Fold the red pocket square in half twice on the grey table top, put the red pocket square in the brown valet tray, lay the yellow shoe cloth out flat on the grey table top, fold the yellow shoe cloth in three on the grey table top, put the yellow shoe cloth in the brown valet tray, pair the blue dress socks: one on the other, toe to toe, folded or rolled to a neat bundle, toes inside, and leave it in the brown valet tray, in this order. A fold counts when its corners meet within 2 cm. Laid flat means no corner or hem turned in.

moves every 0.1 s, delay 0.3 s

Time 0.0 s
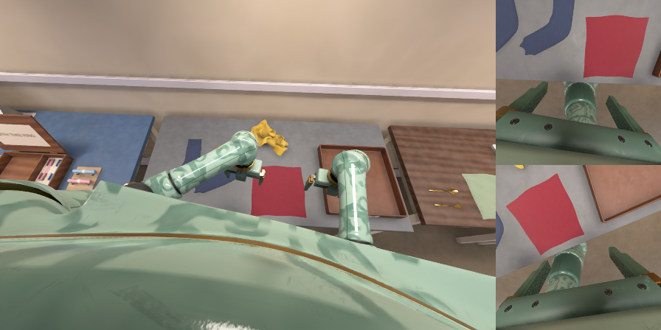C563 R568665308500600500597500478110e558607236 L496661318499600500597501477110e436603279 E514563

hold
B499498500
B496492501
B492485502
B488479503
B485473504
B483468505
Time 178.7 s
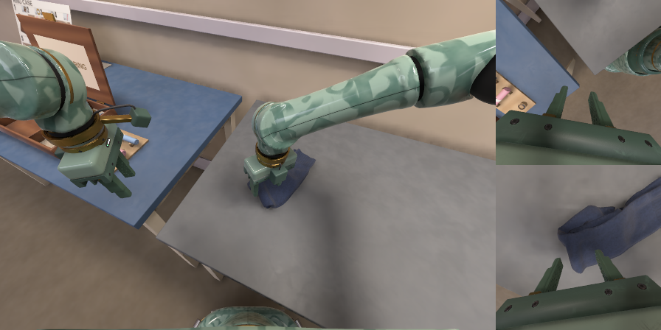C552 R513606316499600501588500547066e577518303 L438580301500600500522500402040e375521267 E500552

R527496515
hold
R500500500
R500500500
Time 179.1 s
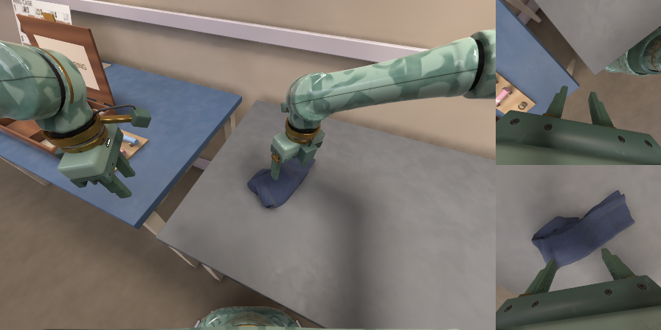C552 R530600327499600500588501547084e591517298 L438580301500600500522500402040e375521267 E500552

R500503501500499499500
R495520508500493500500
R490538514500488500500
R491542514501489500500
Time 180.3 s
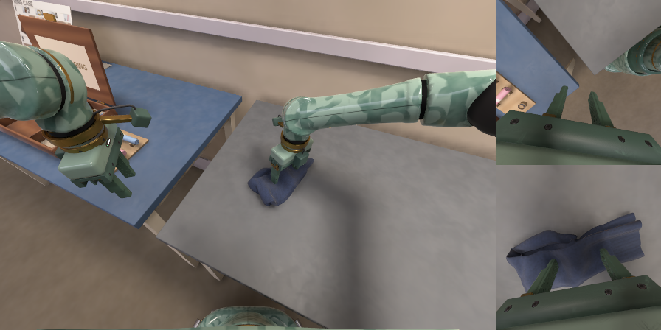C552 R528617334499600500579501561074e586531302 L438580301500600500522500402040e375521267 E500552

R502504500500501499490
R502504500501500499490
R502504500501500498490
R502503501501500498490
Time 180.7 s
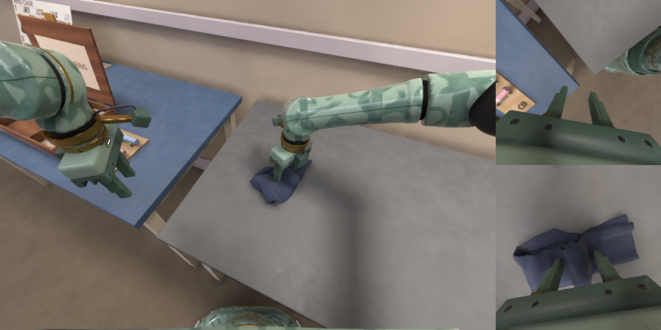C552 R528617334499600500579501561057e587531302 L438580301500600500522500402040e375521267 E500552

R502504501500500499490
R502504500500500499490
R502504500501501499490
R502504500501500499490
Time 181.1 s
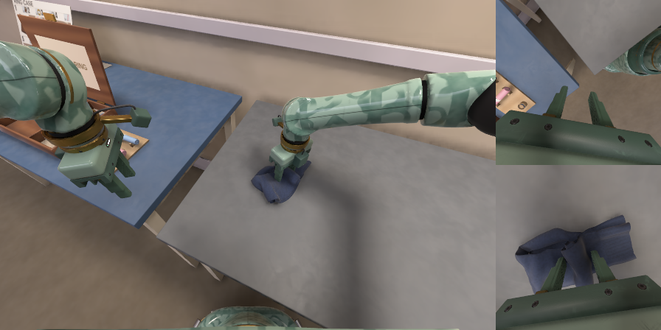C552 R528617334499600500579501561042e587531302 L438580301500600500522500402040e375521267 E500552

R502504500500500499490
R502504500500500499490
R502504500500500499490
R502504500500500499492
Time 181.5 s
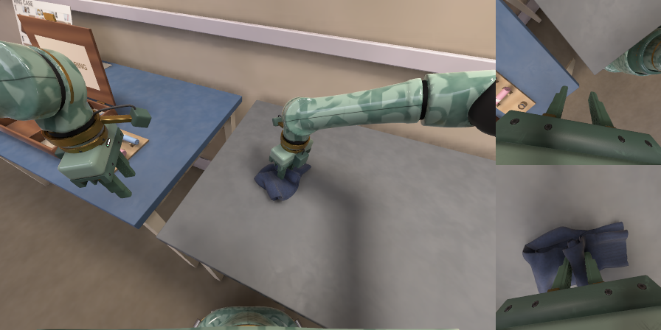C552 R528617334499600500579501561024e587531302 L438580301500600500522500402040e375521267 E500552

R502505500500501499493
R502505500500501499494
R502504500500500499494
R502504500500500499495
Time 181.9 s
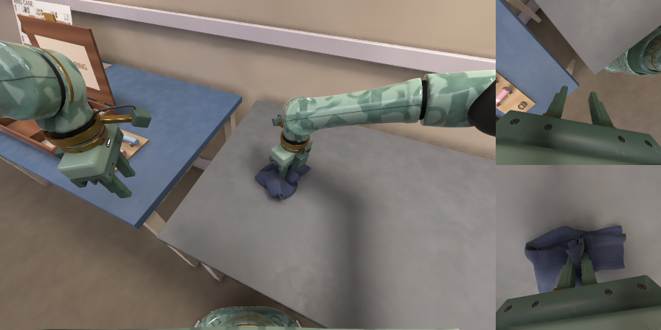C552 R528617334499600500579501561012e586531302 L438580301500600500522500402040e375521267 E500552

hold
R502501500
R502486500e501486499
R501468500
R500455499
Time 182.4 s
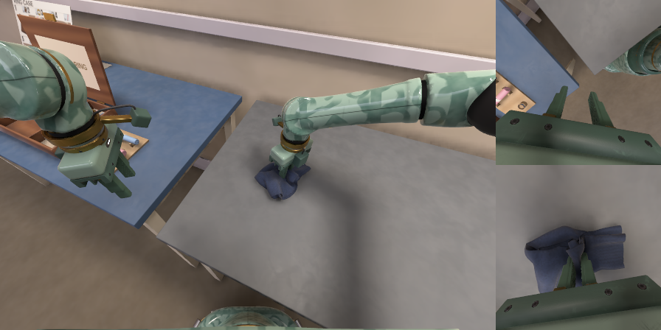C552 R528617334499600500579501561011e586531302 L438580301500600500522500402040e375521267 E500552

R500452498
R501454499
R500454500
R500454500
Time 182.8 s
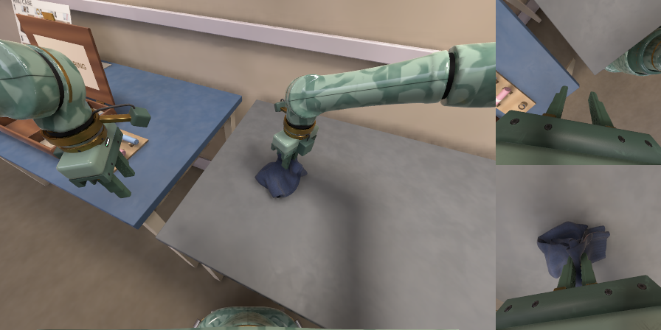C552 R529602334500600500579500561011e588523301 L438580301500600500522500402040e375521267 E500552

R500457499
R500472499500500500500
hold
hold
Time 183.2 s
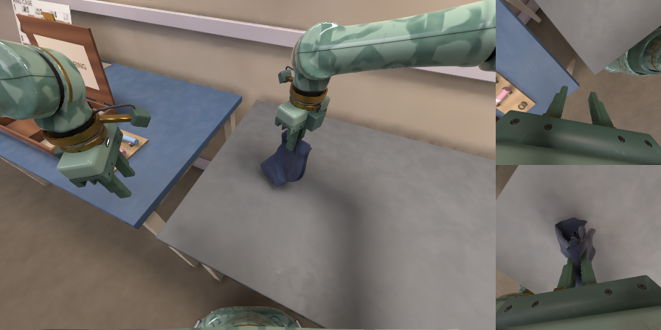C552 R529583334500600500579500561011e589512297 L438580301500600500522500402040e375521267 E500552

hold
hold
hold
hold
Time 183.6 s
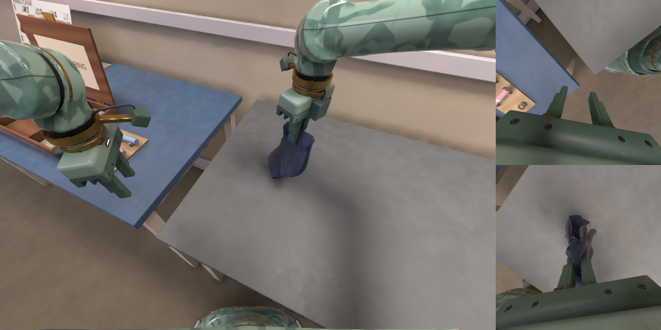C552 R529579333500600500579500561011e589508296 L438580301500600500522500402040e375521267 E500552

hold
hold
hold
hold
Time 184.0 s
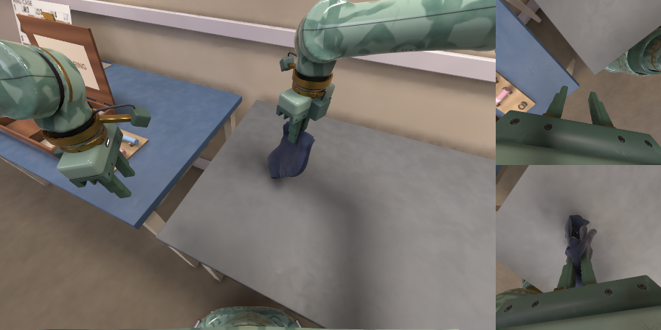C552 R529579333500600500579500561011e589508296 L438580301500600500522500402040e375521267 E500552

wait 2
B500499499
B498496498
B496491495
B494486492
B492482489
B490478487
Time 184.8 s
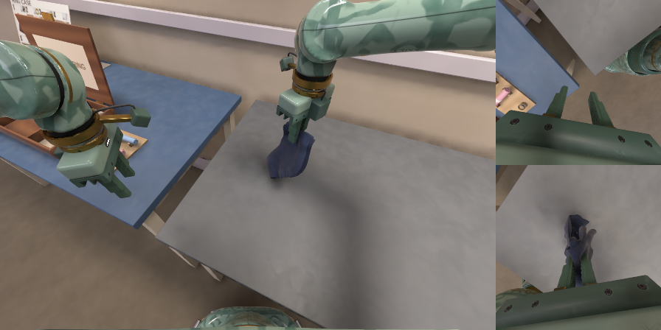C552 R529579333500600500580500561011e590508296 L438580301500600500522500402040e375521267 E500552

B488473484
B486469482
B484465479
B482461477
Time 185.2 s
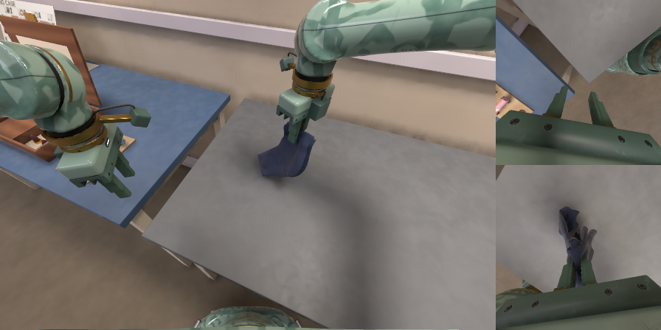C552 R529579333500600500579500561011e589508296 L438580301500600500522500402040e375521267 E500552

B480458475
B479455474
B478453472
B477450470
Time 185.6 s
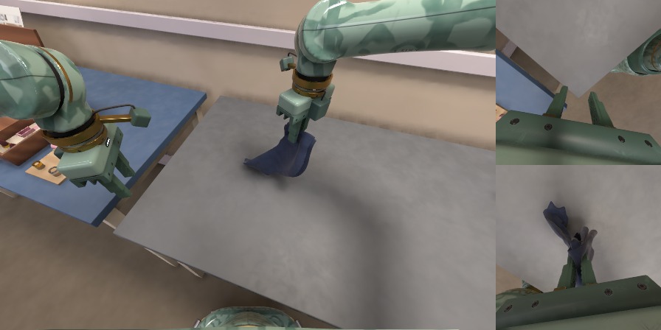C552 R529579333500600500579500561011e589508296 L438580301500600500522500402040e375521267 E500552

B476448469
B475447469
B474447469
B474446468
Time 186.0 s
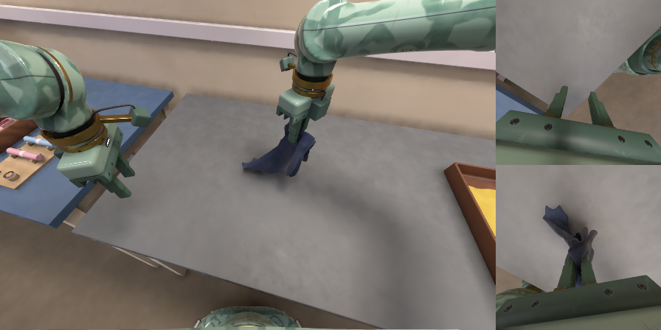C552 R529579333500600500579500561011e589508296 L438580301500600500522500402040e375521267 E500552

B474445467
B474445467
B475446468
B475447469
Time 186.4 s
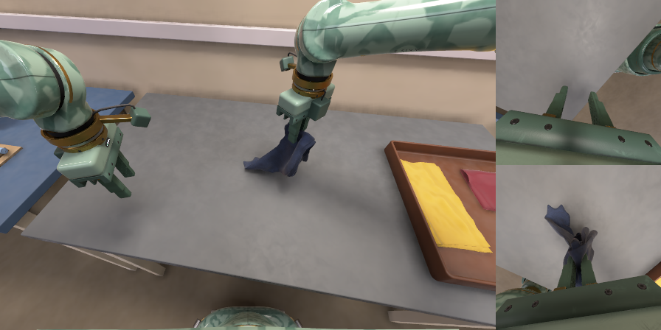C552 R529579333500600500579500561011e589508296 L438580301500600500522500402040e375521267 E500552

B476449470
L500499499 B477451471
B478452472
B479455473
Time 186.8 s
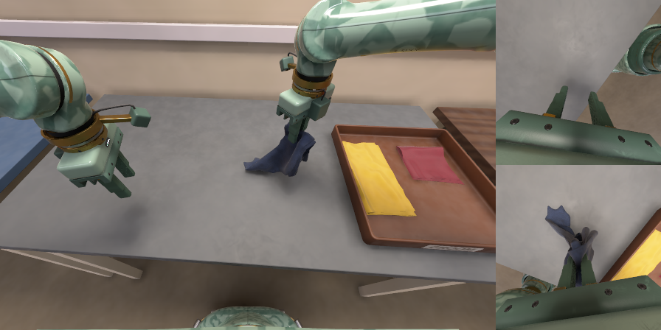C552 R529579333500600500579500561011e589508296 L438580301500600500522500402040e375521267 E500552

B480458475
B482462477
B484465480
B486469482
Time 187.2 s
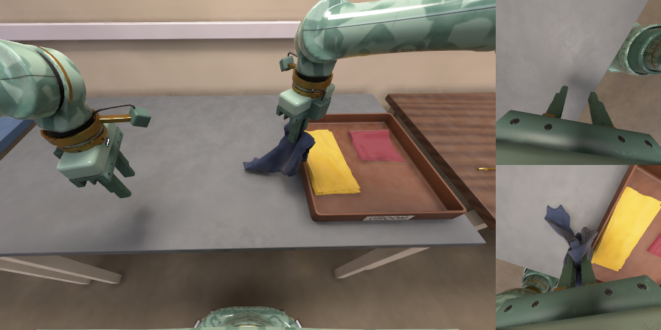C552 R529579333500600500579500561011e589508296 L438580301499600500522500402040e374521267 E500552

B488473484
B490477486
B492482489
B494486492
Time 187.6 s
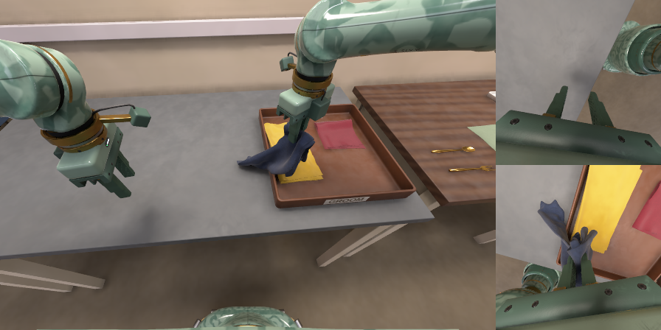C552 R529579333500600500579500561011e589508296 L438580301499600500522500402040e374521267 E500552

B496491495
hold
hold
hold
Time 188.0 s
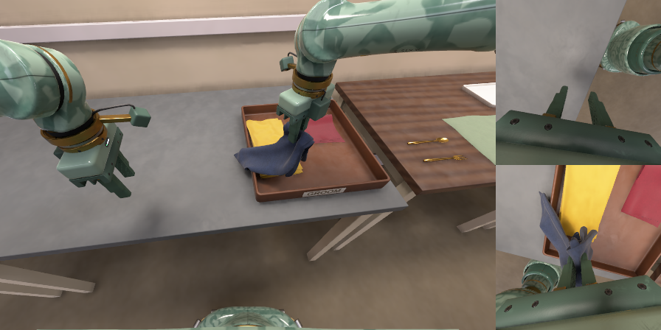C552 R529579334500600500579500561011e589508296 L438580301499600500522500402040e375521267 E500552

hold
hold
hold
hold
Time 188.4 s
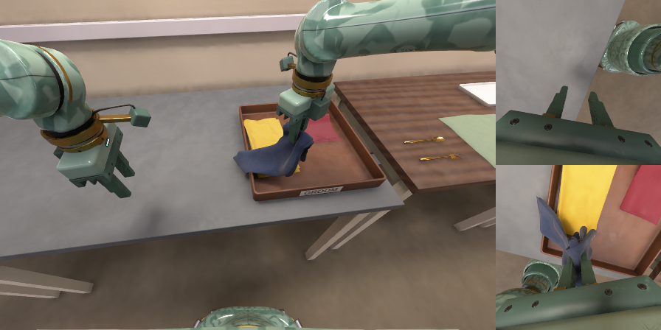C552 R529579333500600500579500561011e589508296 L438580301500600500522500402040e375521267 E500552

hold
hold
hold
hold
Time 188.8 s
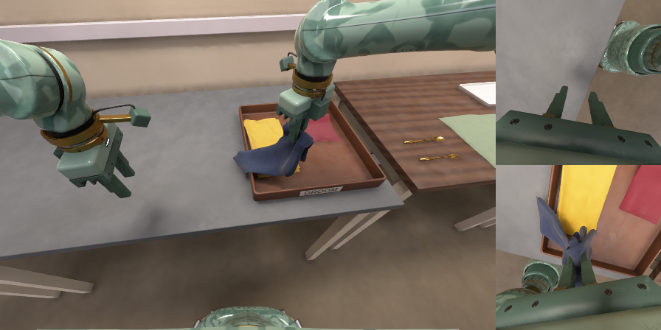C552 R529579333500600500579500561011e589508296 L438580301500600500522500402040e375521267 E500552

hold
hold
hold
R517501498500488500500
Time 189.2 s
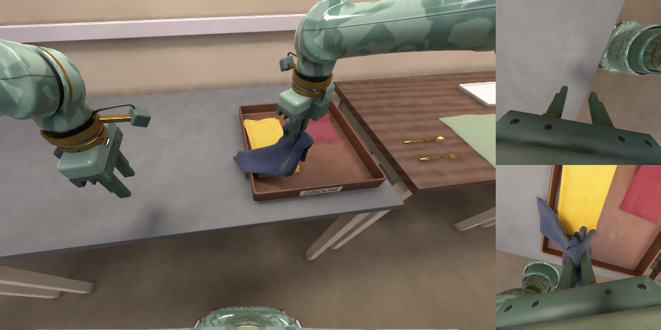C552 R529579333500600500579500561011e589508296 L438580301500600500522500402040e375521267 E500552

R534503497500476500500
R542504496500471500500
R542505496500470500500
R541504497500470500500
R541504496500470499500
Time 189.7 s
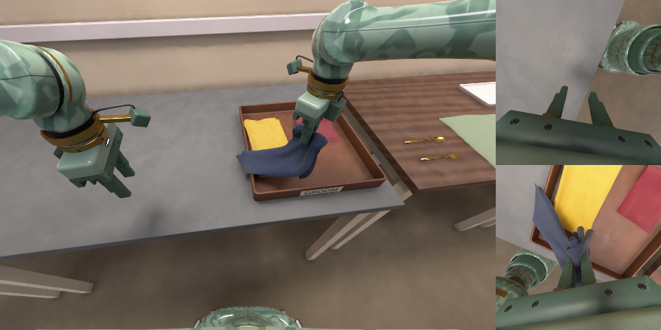C552 R538580333499600500563500578011e596511294 L438580301500600500522500402040e375521267 E500552

R541504496500470499500
R540507497500470499500
R535516502500473500500
R527525507500479500500
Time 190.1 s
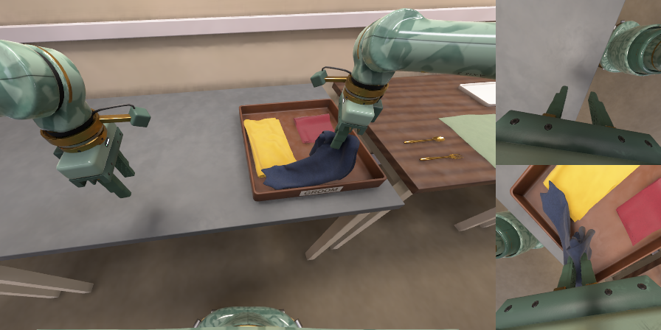C552 R556582331500600500524500597011e610518287 L438580301500600500522500402040e375521267 E500552

R515533512501488500500
R503535515501495500500
R497531520
R495525524
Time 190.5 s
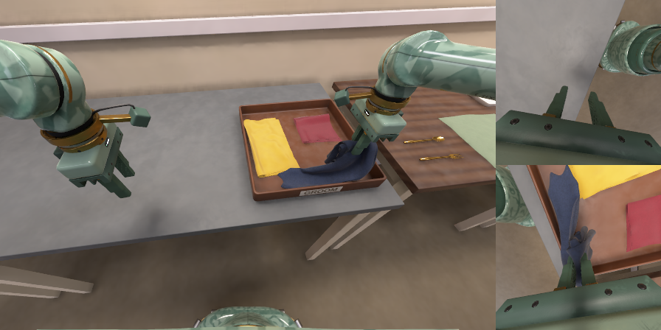C552 R569590333499600499489501599011e618526281 L438580301500600500522500402040e375521267 E500552

R495521527e481509517
R495519528
R495518528
R495518526501499500512
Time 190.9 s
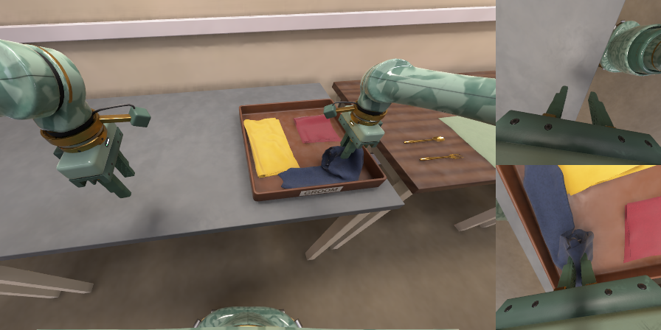C552 R569603342499600499487501599011e614534286 L438580301500600500522500402040e375521267 E500552

R496510517
R497501507501500500521
R499496502
R499496501
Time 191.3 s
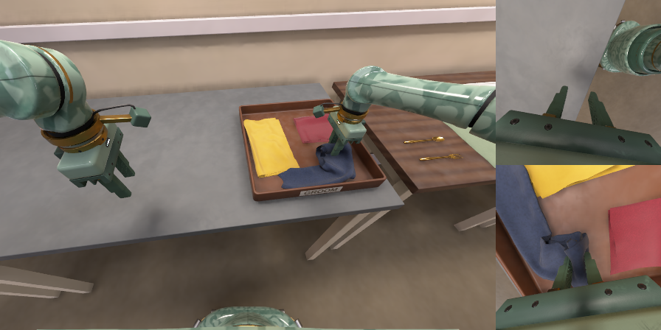C552 R567611353500600499486501599023e605538293 L438580301500600500522500402040e375521267 E500552

hold
hold
hold
hold
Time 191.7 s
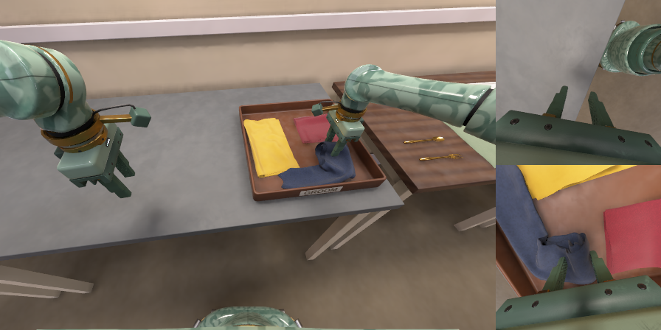C552 R567610355500600500486500599044e603539294 L438580301500600500522500402040e375521267 E500552

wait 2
R501476499
R503455495
R512454482
R521466468
R528475460
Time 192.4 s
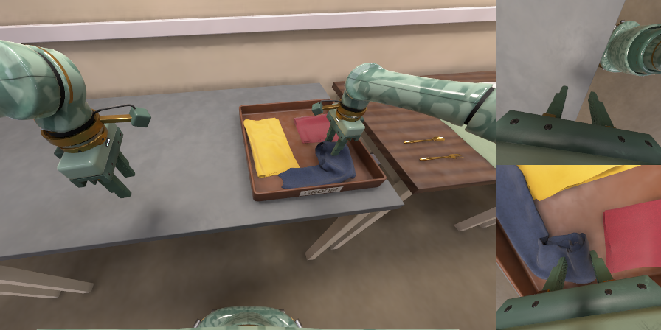C552 R567607354500600500486500599044e604537293 L438580301500600500522500402040e375521267 E500552

R530480456
R531483455
R531483454
R531483454
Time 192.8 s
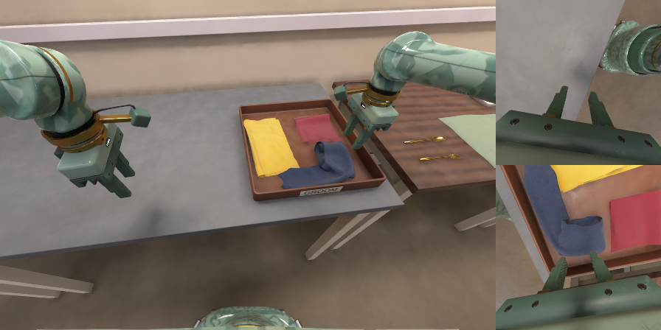C552 R574591344499600501486499599044e616529284 L438580301500600500522500402040e375521267 E500552

R531483454
R530483454499500499500
R530483454
R531483455
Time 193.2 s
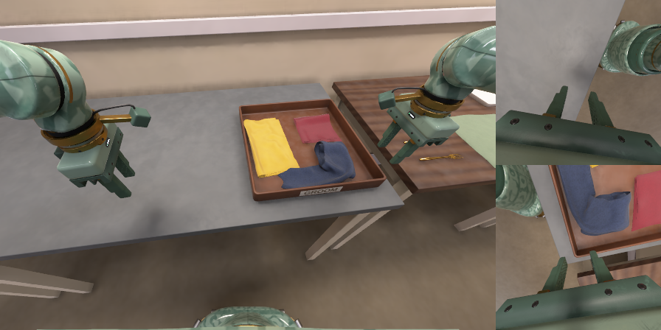C552 R587584325499600501486499599044e630528265 L438580301500600500522500402040e375521267 E500552

R529485458
R518491473
R506496489
R501499498
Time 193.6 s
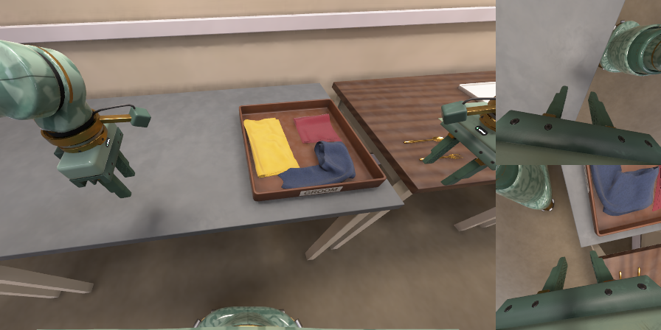C552 R600577306500600501486499599044e638530244 L438580301500600500522500402040e375521267 E500552

hold
hold
hold
R500500499
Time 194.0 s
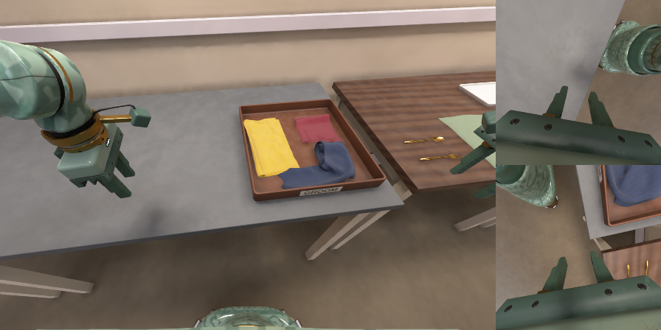C552 R605574299500600500486500599044e639532236 L438580301500600500522500402040e375521267 E500552

R501500499
hold
hold
hold
R488508514500504500503
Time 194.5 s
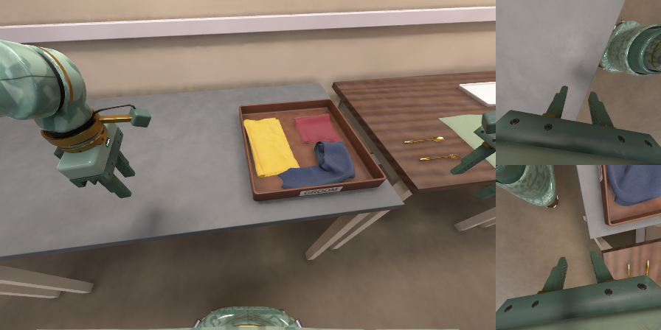C552 R605574299500600500486500599044e639532236 L438580301500600500522500402040e375521267 E500552

R476516529500509500505
R470520536500511500500e492488543
R470520536501511500500
R471519535501510500500
